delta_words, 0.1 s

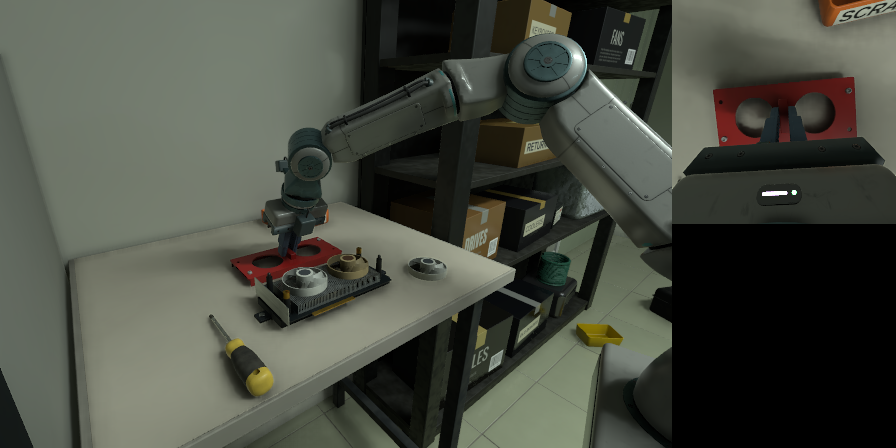R -98 299 656, -24 91 33, 81 0 59, 12. Base. Camera 332, 0 35 94, 100 0 0

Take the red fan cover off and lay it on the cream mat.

R down 2 near 1 tipaway 0 open 13 B500500500
